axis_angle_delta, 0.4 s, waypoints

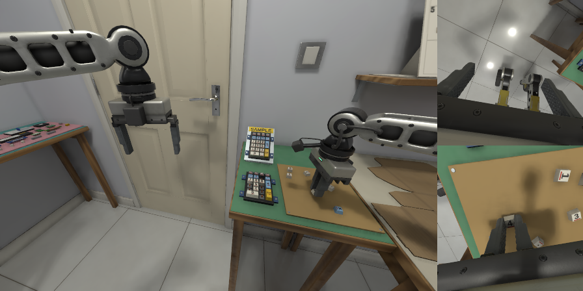R 445 -292 33, 0 0 -100, 99 -12 0, 15. L 447 164 172, 0 0 -100, 0 -100 0, 110. Base. Camera 131 0 355, 88 0 -48, 0 -100 0

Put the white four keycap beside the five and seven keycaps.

right position: 1.7 7.6 1.9; rotation: 0.00 0.00 -1.00 38.4; gripper: 0.0
left position: 0.0 0.0 0.0
base: 0.0 0.0 0.0
